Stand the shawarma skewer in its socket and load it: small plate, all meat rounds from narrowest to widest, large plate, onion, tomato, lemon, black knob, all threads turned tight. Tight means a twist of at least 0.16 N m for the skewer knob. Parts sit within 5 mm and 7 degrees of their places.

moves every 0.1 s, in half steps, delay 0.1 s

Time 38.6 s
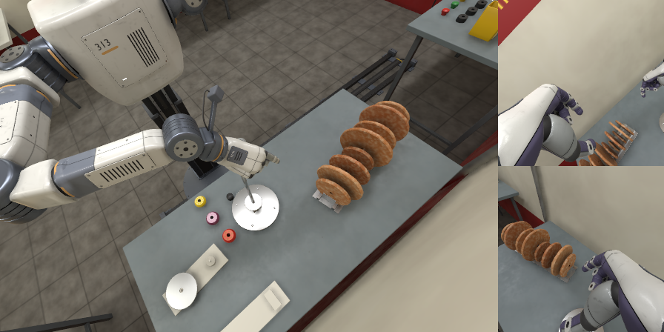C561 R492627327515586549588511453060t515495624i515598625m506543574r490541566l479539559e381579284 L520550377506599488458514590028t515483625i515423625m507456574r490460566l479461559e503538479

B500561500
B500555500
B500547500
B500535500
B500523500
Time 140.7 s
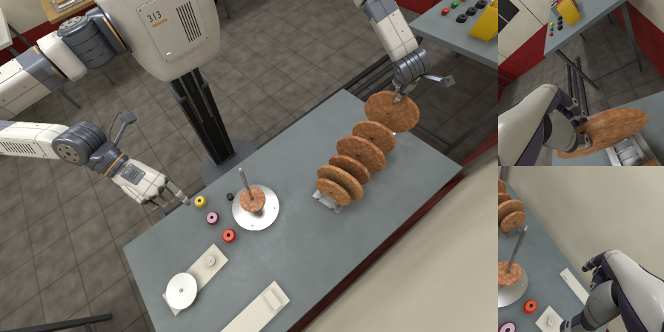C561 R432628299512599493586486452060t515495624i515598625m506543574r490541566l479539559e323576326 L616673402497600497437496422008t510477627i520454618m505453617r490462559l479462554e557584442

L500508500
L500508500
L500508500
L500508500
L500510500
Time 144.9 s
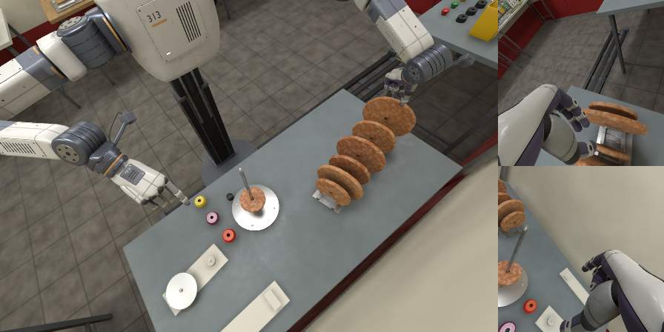C561 R432628299512599493586486452060t515495624i515598625m506543574r490541566l479539559e323576326 L608662393512599491503490401019t515486624i520452621m504452620r490462559l479462554e555583432

L460500455490438498500
L459502453490438500500
L457504452490438500500
L457504450490438500500
L457506450492438500500
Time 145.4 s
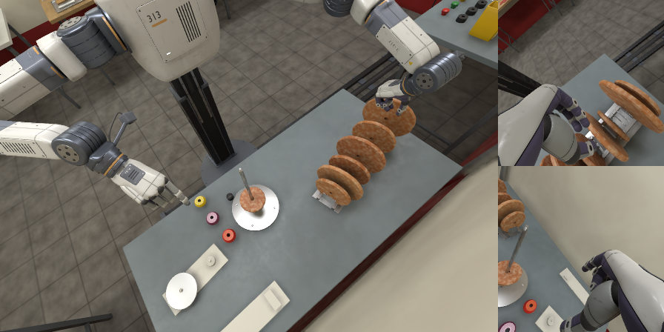C561 R432628299512599493586486452060t515495624i515598625m506543574r490541566l479539559e323576326 L597663381519598491555482419019t515486624i520452621m504452620r490462559l479462554e551587422

L455508450491438502500
L456510448491438502500
L458510448491438502500
L456510446491438502500
L458512448491438504500
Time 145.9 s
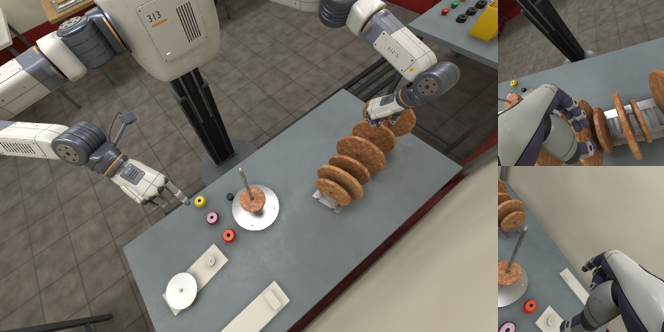C561 R432628299512599493586486452060t515495624i515598625m506543574r490541566l479539559e323576326 L586665368522597496590478462019t515486624i520452621m504452620r490462559l479462554e549591417

L458514448493436505500e503504507
L460516449495438505500
L460518449495440505500
L459522451495438505500
L463522453495438505500
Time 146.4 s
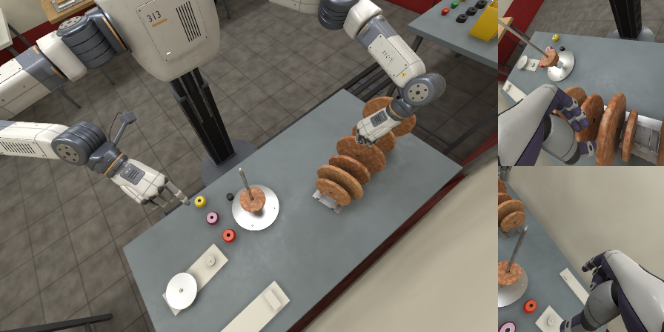C561 R432628299512599493586486452060t515495624i515598625m506543574r490541566l479539559e323576326 L574669354519598502597481516019t515486624i520452621m504452620r490462559l479462554e549593418

L466526456497438505500
L471530463499440506500
L476534468499444506500
L486532481499456504500
L494526489500468502500
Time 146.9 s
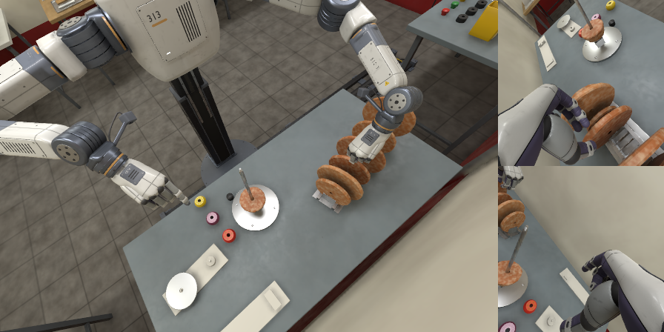C561 R432628299512599493586486452060t515495624i515598625m506543574r490541566l479539559e323576326 L566676344511599509575486564019t515486624i520452621m504452620r490462559l479462554e550597421

L498516498500482500500
hold
hold
hold
L500516500
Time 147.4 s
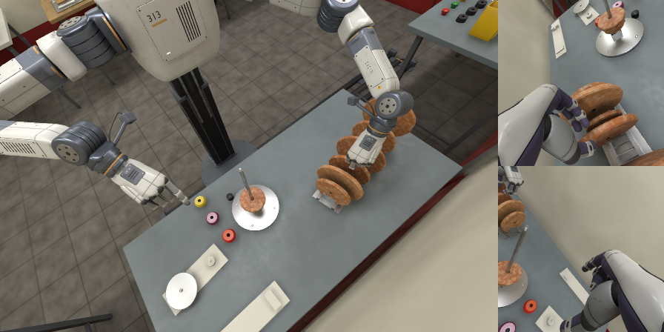C561 R432628299512599493586486452060t515495624i515598625m506543574r490541566l479539559e323576326 L565679343509599511564486575019t515486624i520452621m504452620r490462559l479462554e550598423

L500534500
L500542500
L500540498
L500540500
L500538500
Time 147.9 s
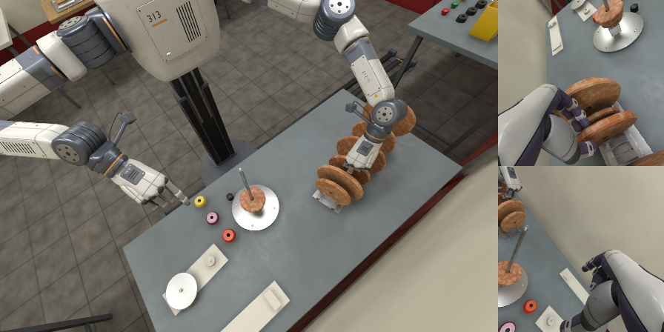C561 R432628299512599493586486452060t515495624i515598625m506543574r490541566l479539559e323576326 L565688343509599510565486575019t515486624i520452621m504452620r490462559l479462554e547603420

L500522500
hold
hold
hold
Lt500479500i500507495m501510491
Lt499480501i499508494
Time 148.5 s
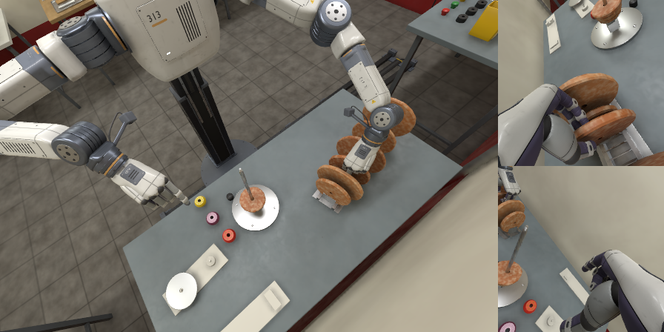C561 R432628299512599493586486452060t515495624i515598625m506543574r490541566l479539559e323576326 L565692343509599510565486575019t515486624i520452621m504452620r490462559l479462554e545606418

Lt500480500i500508494m501508492
Lt499477498i499511492m500512489
Lt498472496i501512492m500513488
Lt498467493
L502502500500500500500t499459488m500514487
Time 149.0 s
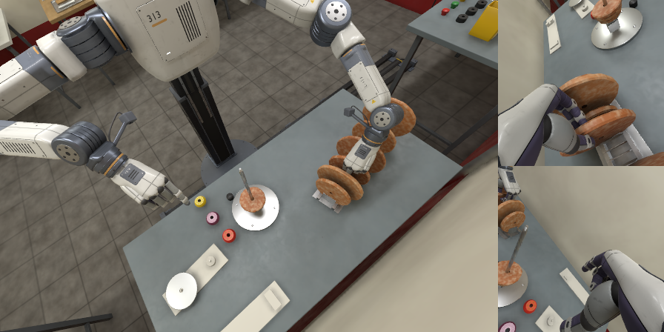C561 R432628299512599493586486452060t515495624i515598625m506543574r490541566l479539559e323576326 L565692343509599510565487575009t514479627i520455618m505455617r490462559l479462554e545606418

Lt499458487i499513491
Lt499458486
hold
hold
L502484500
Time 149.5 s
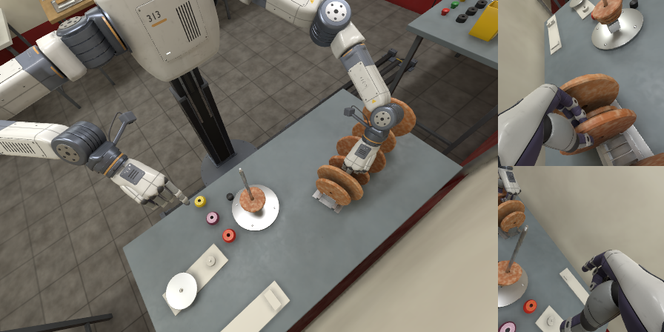C561 R432628299513599493586486452060t515495624i515598625m506543574r490541566l479539559e323576326 L565692343508599510565487575008t513476627i521454619m505453617r490462559l479462554e545606418

L502462500
L502436498
L500418502
L500394502
L498378500
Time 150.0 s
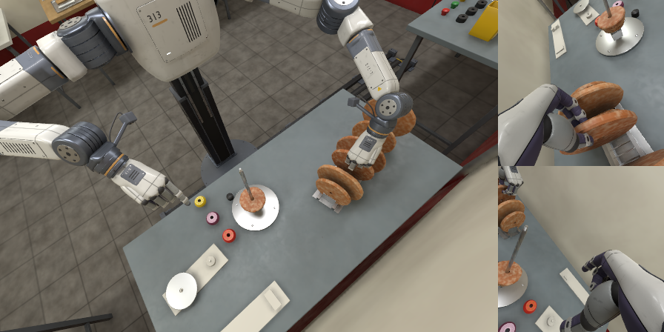C561 R432628299512599493586486452060t515495624i515598625m506543574r490541566l479539559e323576326 L565678343509599510565487575008t512476627i521454619m505453617r490462559l479462554e549599423

L498368498
L500364500
L503374507
L509388514
L525432530
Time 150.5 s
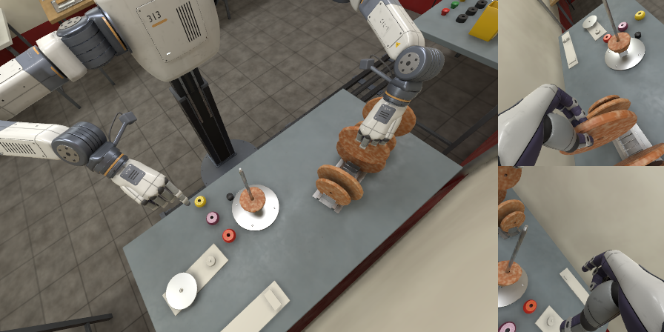C561 R432628299513599493586486452060t515495624i515598625m506543574r490541566l479539559e323576326 L565645343509599510565487575008t512476627i521454619m505453617r490462559l479462554e555582430

L535474540e508482528
L528498532
hold
hold
hold
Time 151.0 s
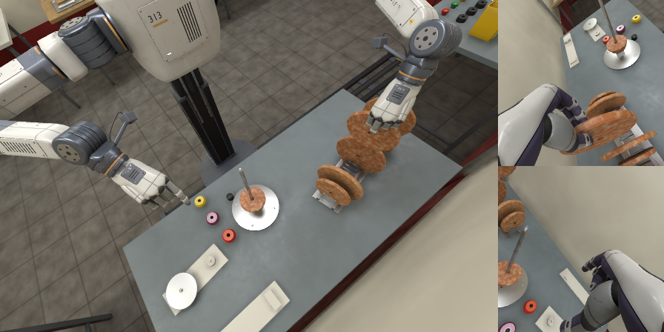C561 R433628299512599493586486452060t515495624i515598625m506543574r490541566l479539559e323577326 L571640350508599510565487575008t512476627i521454619m505453617r490462559l479462554e556577436

hold
hold
L503524505495498505500
L503550507490498508500
L503574507493498507500
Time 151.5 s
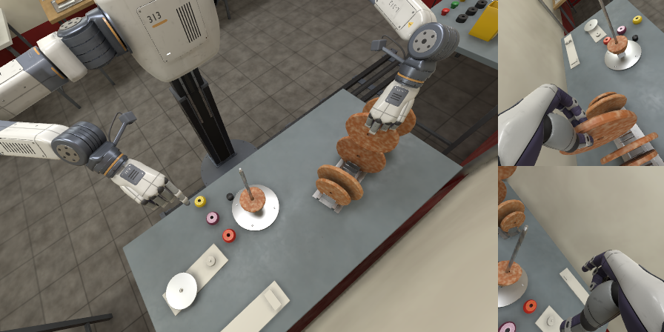C561 R432628299513599493586486452060t515495624i515598625m506543574r490541566l479539559e323577326 L571643350506599508564490576008t512476627i521454619m505453617r490462559l479462554e556579436

L502580502
L500588500
L498588498
L498590500
L498586500
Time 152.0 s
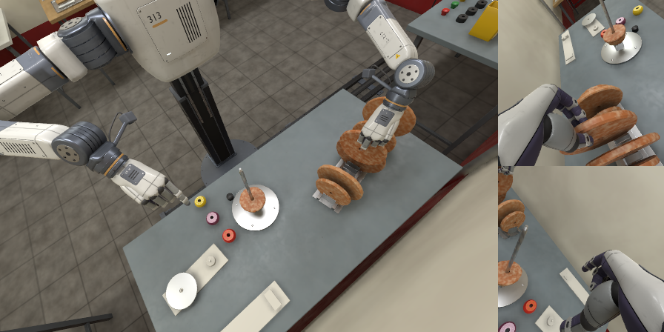C561 R432628299512599493586486452060t515495624i515598625m506543574r490541566l479539559e323577326 L571665350504600506564493576008t512476627i521454619m505453617r490462559l479462554e555590434

L500576502
L500558500
L500532500
hold
hold
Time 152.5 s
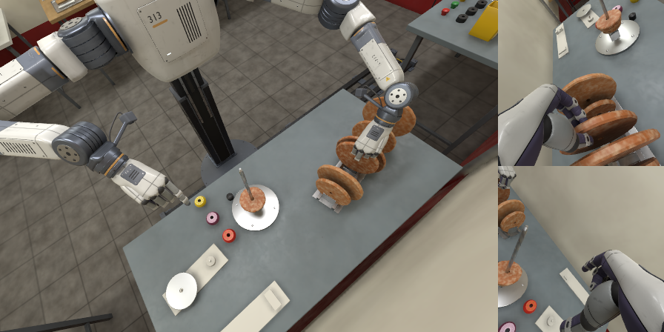C561 R432628299512599493586486452060t515495624i515598625m506543574r490541566l479539559e323577326 L571681350504600506564493576008t512476627i521454619m505453617r490462559l479462554e552600430

hold
hold
L500500500
L500504500
L498508500
L498510500
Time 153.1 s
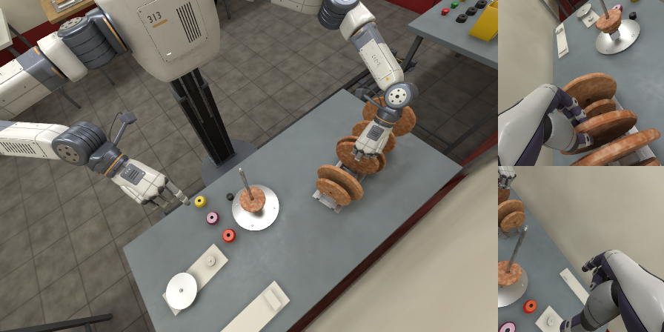C561 R432628299512599493586486452060t515495624i515598625m506543574r490541566l479539559e323577326 L571681350504600505564493576008t512476627i521454619m505453617r490462559l479462554e552600429

L498510500
L500510500
L500510500
L500510502
L500510500
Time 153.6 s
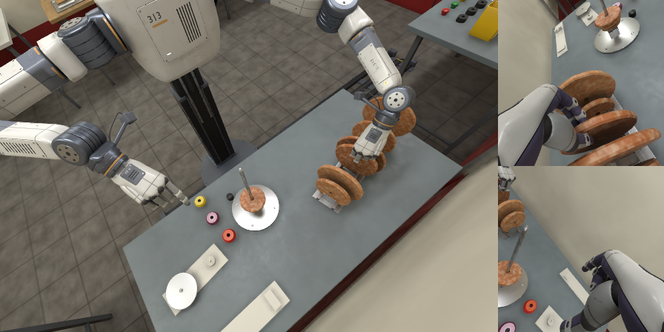C561 R432628299512599493586486452060t515495624i515598625m506543574r490541566l479539559e323577326 L571684350504600506564493576008t512476627i521454619m505453617r490462559l479462554e551602428

L500510500
L498510500
L498510500500500498500
L498510498
L500510500
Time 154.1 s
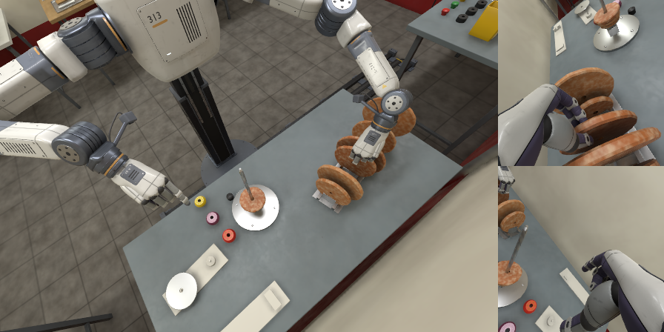C561 R432628299512599493586486452060t515495624i515598625m506543574r490541566l479539559e323577326 L571687350504600505564493576008t512476627i521454619m505453617r490462559l479462554e550604427

L498508500502500498500
L498508500
L498508498502502498500
L498510498503502496500
L498506498
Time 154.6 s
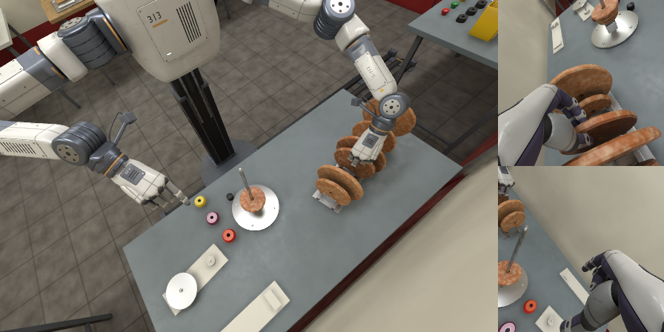C561 R432628299512599493586486452060t515495624i515598625m506543574r490541566l479539559e323577326 L571690350506600507565491576008t512476627i521454619m505453617r490462559l479462554e548605425

L500502500
hold
hold
Lt501507499i500500502m499499504
Lt504522498i500503501m499501503
Lt507524497i499505500m499501503
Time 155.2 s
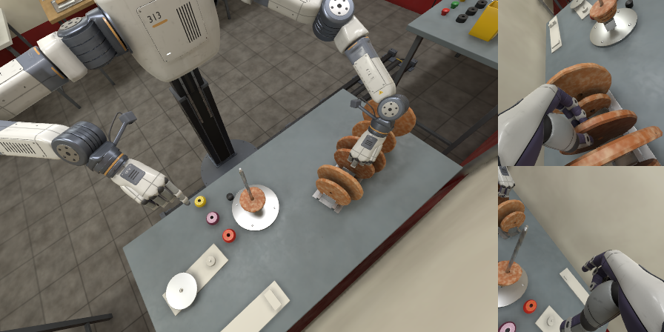C561 R432628299512599493586486452060t515495624i515598625m506543574r490541566l479539559e323577326 L570691350507599507565490576009t512477627i521453620m505453617r490462559l479462554e548606424

Lt507518497i499501501m499499502
L500502500t500506498i500498501m500499501
Lt495501499i501496501m501499500
Lt497500499
Lt504501499
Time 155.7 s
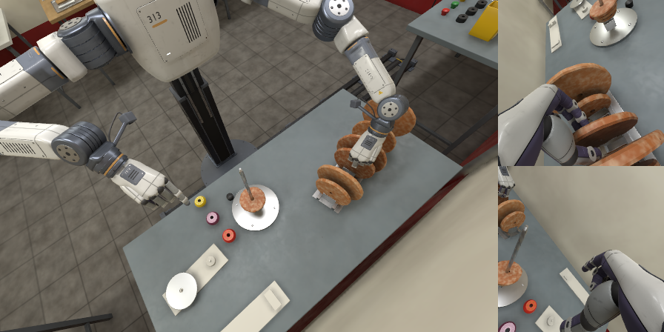C561 R432628299513599493586486452060t515495624i515598625m506543574r490541566l479539559e323577326 L570692350507599508565490576029t517497624i520454621m504452621r490462559l479462554e548606424

Lt505501500
Lt503501500
Lt502501500
Lt505500499
hold
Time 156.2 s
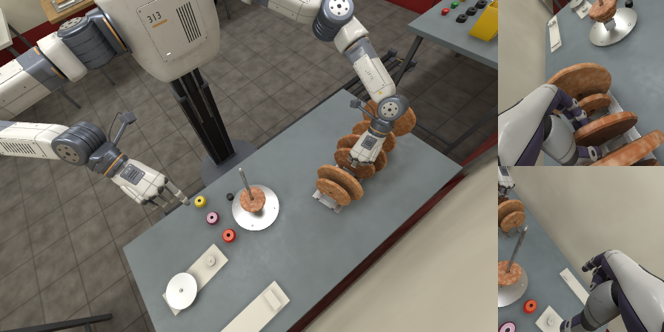C561 R432628299512599493586486452060t515495624i515598625m506543574r490541566l479539559e323577326 L570692350507599508565490576029t520496624i521453621m505452621r490462559l479462554e548606424

L500490502
L500474502t502500500
L502460500t497499500
L500454500t496499500
L500448500500502500500t491499500
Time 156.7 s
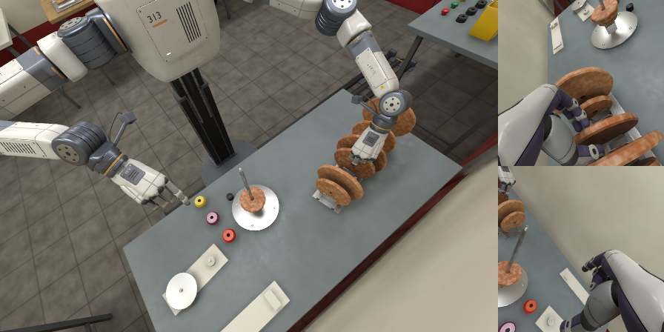C561 R432628299513599493586486452060t515495624i515598625m506543574r490541566l479539559e323577326 L571686350507599508565490576028t523495623i521453621m505452621r490462559l479462554e550603426

L498438498502506500500t491499500
L496444499502520498500t493499500
L492468500505540495500
L490490500508556491500
L488500498508562489500
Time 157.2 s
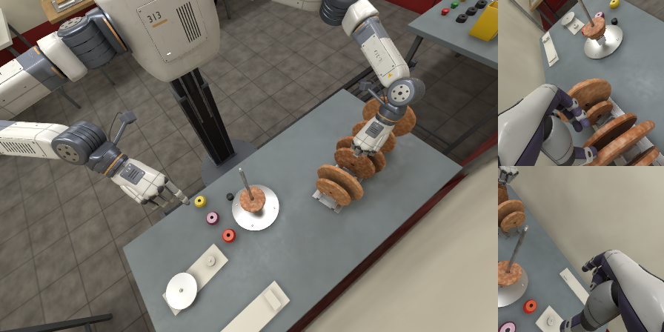C561 R432628299512599493586486452060t515495624i515598625m506543574r490541566l479539559e323577326 L570674350511599508578486561026t513494623i521453621m505452621r490462559l479462554e552596427

L488506500508564489500
L487508501508564491500
L487506501510562492500
L485506501510562490500
L485506501508562489500
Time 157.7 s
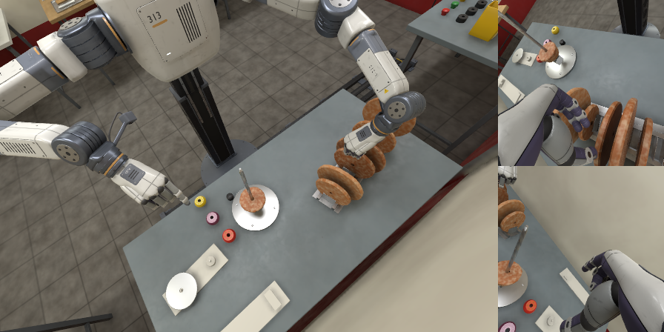C561 R432628299512599493586486452060t515495624i515598625m506543574r490541566l479539559e323577326 L567675350524597505597476509026t513494623i521453621m505452621r490462559l479462554e546596414

L485506501508562489500
L485506501510562492500
L485508501510562492500
L485508503510564492500e490486481
L487506503510562490500
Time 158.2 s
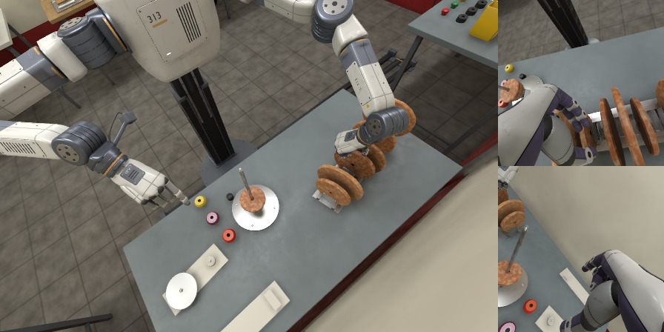C561 R432628299512599493586486452060t515495624i515598625m506543574r490541566l479539559e323577326 L564677350533594496583469454026t513494623i521453621m505452621r490462559l479462554e542595407

L487504501510562490500
L485504501510562492500
L487504503510562492500
L487504503510562492500
L489504502510562492500
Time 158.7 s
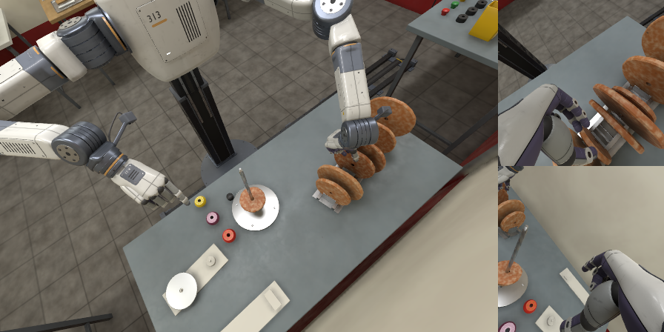C561 R432628299512599493586486452060t515495624i515598625m506543574r490541566l479539559e323576326 L560678350535592485542470415026t513494623i521453621m505452621r490462559l479462554e542591405

L489502502510562492500
L489502502510562492500
L489502502510562492500
L492502500509562494500
L492502500509562494500
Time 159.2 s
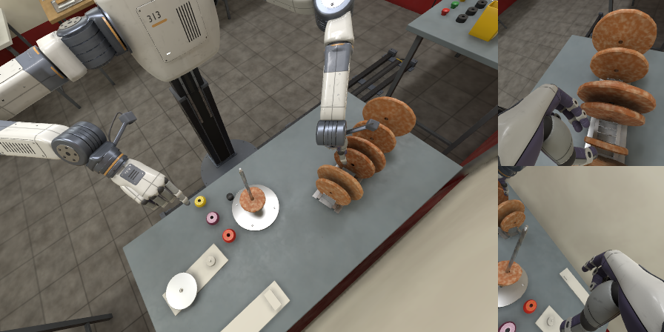C561 R432628299512599493586486452060t515495624i515598625m506543574r490541566l479539559e323576326 L557679350530592474487477404026t513494623i521453621m505452621r490462559l479462554e543587405

L492502500509562494500
L494502499509560494500e511494517
L496506499509554494500
L498510498507544495500
L501508496503530496500
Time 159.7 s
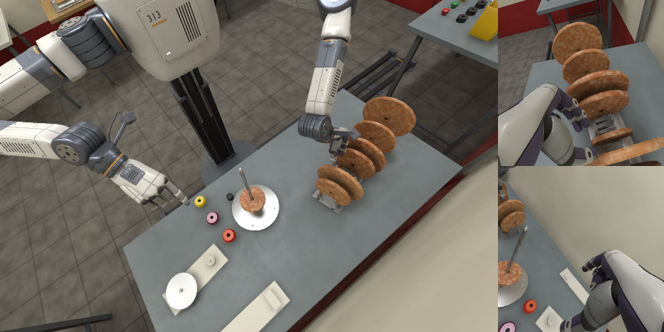C561 R432628299513599493586486452060t515495624i515598625m506543574r490541566l479539559e323576326 L555680350519593469439486422026t513494623i521453621m505452621r490462559l479462554e545584408

hold
L500502500
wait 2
Lt500493501
Lt501492501
Lt502493501
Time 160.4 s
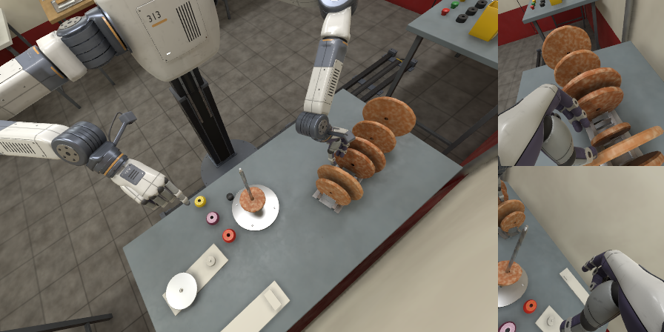C561 R432628299512599493586486452060t515495624i515598625m506543574r490541566l479539559e323576326 L555681350517593467432487428025t513493623i521453621m505452621r490462559l479462554e545584409

hold
hold
hold
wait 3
L503518495e498524502
L508538491e495546503
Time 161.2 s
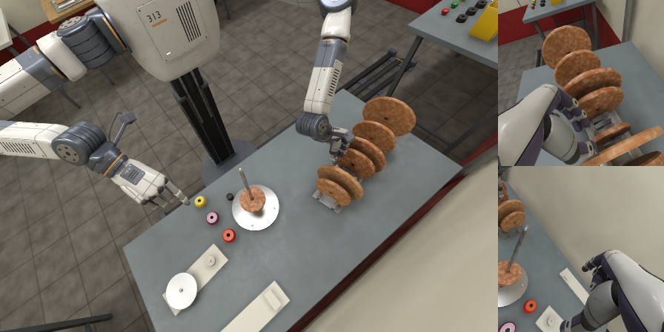C561 R432628299512599493586486452060t515495624i515598625m506543574r490541566l479539559e323576326 L555681350517593467432487428018t515486624i521453621m505452621r490462559l479462554e545584409

L515556489e487554493
L519562486500502500500
L518560483
L513552486500500500500
L510542490
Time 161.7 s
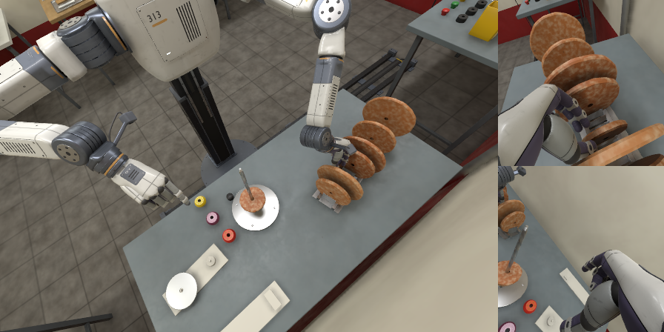C561 R432628299512599493586486452060t515495624i515598625m506543574r490541566l479539559e323576326 L559694346517593468432488428018t515486624i521453621m505452621r490462559l479462554e542596407

L510534492
L509532494
L507530493
L503518496
hold
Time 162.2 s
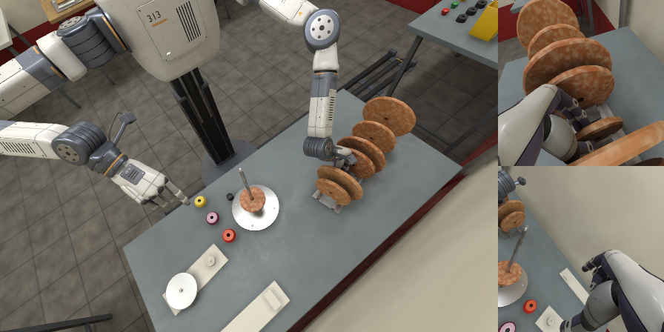C561 R432628299512599493586486452060t515495624i515598625m506543574r490541566l479539559e323576326 L561704344517593468432487428018t515486624i521453621m505452621r490462559l479462554e537604404

L500500500
hold
hold
Lt500479500i499506495m500509492
Lt499480501i499508495
Lt500480500i500508494m500508492
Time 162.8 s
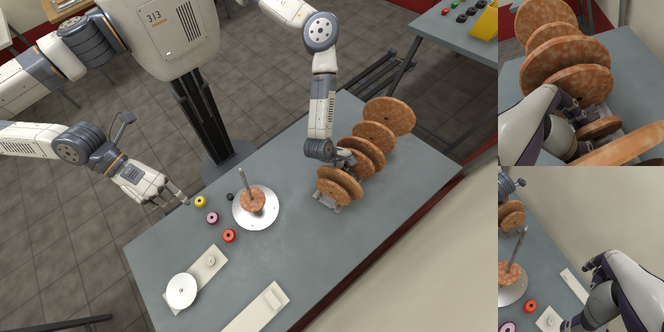C561 R432628299512599493586486452060t515495624i515598625m506543574r490541566l479539559e323576326 L562705344517593468432487428013t515482625i520454620m505454619r490462559l479462554e536604403

Lt499476498i499511492m501512489
Lt499471495
Lt499464491
Lt500458487
Lt500458486
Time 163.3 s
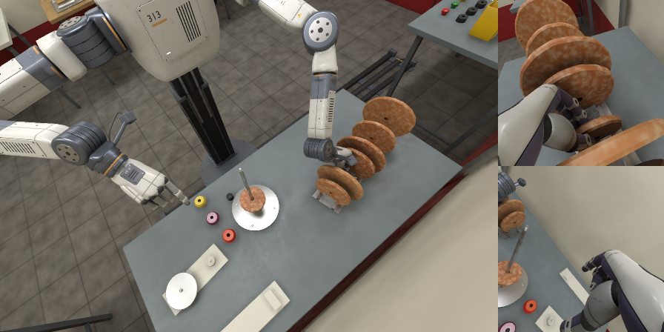C561 R432628299512599493586486452060t515495624i515598625m506543574r490541566l479539559e323576326 L562704344517593468432488428008t513478627i521455619m504454617r490462559l479462554e536604403

Lt500457486
hold
hold
L497484504
L493464507
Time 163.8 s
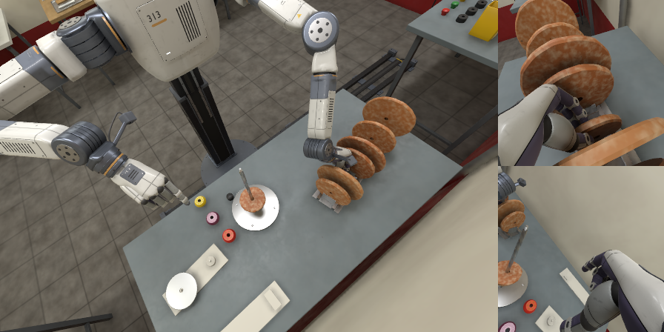C561 R432628299513599493586486452060t515495624i515598625m506543574r490541566l479539559e323576326 L562704344517593468432488428008t513476627i522453619m504453618r490462559l479462554e536604403

L490444510
L483436513
L481432514
L481432514
L485426513
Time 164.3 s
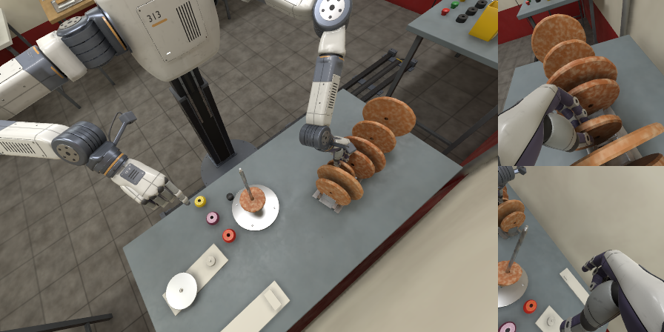C561 R432628299513599493586486452060t515495624i515598625m506543574r490541566l479539559e323576326 L558689347517593468432487428008t512475627i522453620m504452618r490462559l479462554e543594408

L488416510
L493394507
L495378505
L495366503498500502500
L490368498494500509500e513424533
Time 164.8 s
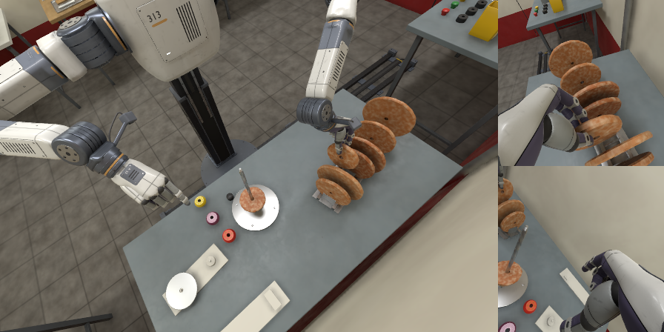C561 R432628299513599493586486452060t515495624i515598625m506543574r490541566l479539559e323576326 L555663350517593467432487428008t512475627i522453620m504452618r490462559l479462554e549579414

L469386483485502525500
L441406467473504539500
L419424459468506548500
L407442456465506550500
L400456459465508550500
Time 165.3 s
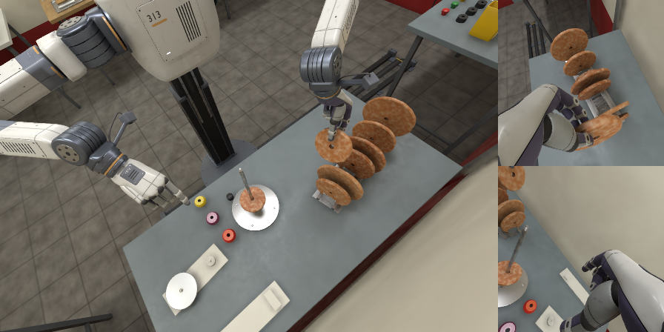C561 R432628299513599493586486452060t515495624i515598625m506543574r490541566l479539559e323576326 L541637343490586450438455435008t512475627i522453620m504452618r490462559l479462554e553566425

L399468463463510550500
L398480469463512550500e512530531
L401490475463512550500e510540529
L402500482461514549500e510552531
L405510486460514547500e508562532
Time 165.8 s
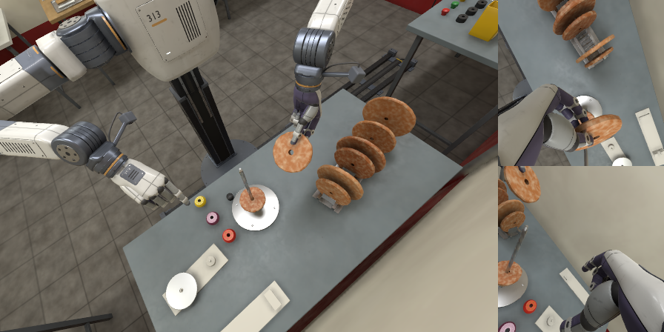C561 R432628299513599493586486452060t515495624i515598625m506543574r490541566l479539559e323576326 L513630334453554430462416461008t512475627i522453620m504452618r490462559l479462554e555572432

L406522489458512546500e504570529
L406532489458512546500
L409544487459512542500
L411552484461510539500
L429548477469506530500
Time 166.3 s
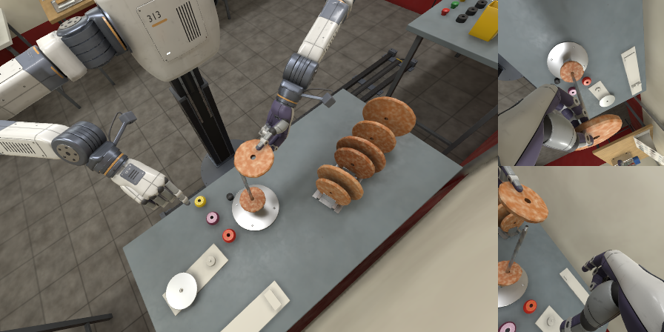C561 R432628299512599493586486452060t515495624i515598625m506543574r490541566l479539559e323576326 L489635331433505426496400497008t512475627i522453620m504452618r490462559l479462554e556590438

L452538474478502520500
L473524482487500512500
hold
hold
L502500500
